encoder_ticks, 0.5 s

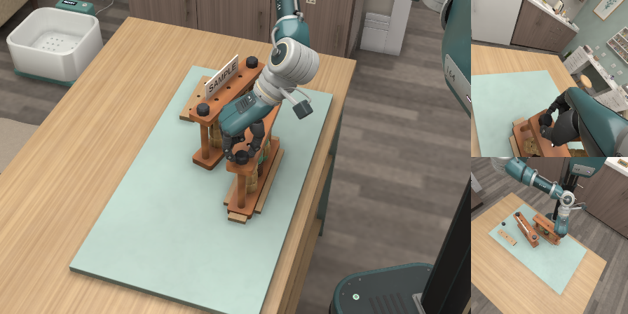R joints 94 42 -108 123 46 -70 87, 497 -55 194, 0 0 -100, 100 10 0, 13, tips 15 26 124, 15 64 126, 7 45 63, -10 43 56, -22 42 51. Torso joints 759. Base. Camera 671 771 1064, -13 -68 -72, -98 20 0
3114,2531,824,3447,2568,1252,3037,13,15,26,124,15,64,126,7,45,63,-10,43,56,-22,42,51,759,0,0,2048

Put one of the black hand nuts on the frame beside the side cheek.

3114,2531,825,3447,2569,1252,3035,17,3,25,124,26,65,126,7,45,66,-10,42,59,-21,41,54,759,0,0,2048
